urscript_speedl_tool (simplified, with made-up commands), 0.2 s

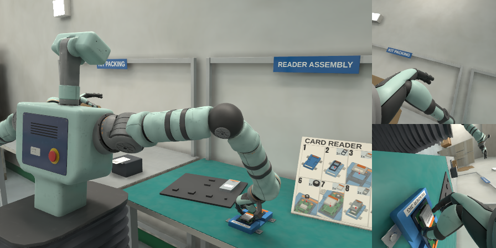R 213 532 1014, 29 88 37, -76 -3 65, 26, tips 12 13 104, 12 65 105, 5 37 54. L -429 192 1520, 97 23 11, 0 44 -90, 81, tips 13 10 103, 18 -89 104, 3 -89 105. Base. Camera 566, 0 20 98, 100 1 0

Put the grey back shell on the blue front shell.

right: speedl(in_tool([0.000, 0.000, 0.000, 0.00, 0.00, 0.00]), a=5)
right: rq_move(175)
right: set_thumb([0.005, 0.003, 0.000])
right: set_index([0.000, 0.000, 0.000])
right: set_middle([0.000, -0.003, 0.009])
left: speedl(in_tool([0.000, 0.000, 0.000, 0.00, 0.00, 0.00]), a=5)
left: rq_move(0)
left: set_thumb([0.000, 0.000, 0.000])
left: set_index([0.000, 0.000, 0.000])
left: set_middle([0.000, 0.000, 0.000])
set_base([0.000, 0.000, 0.00])
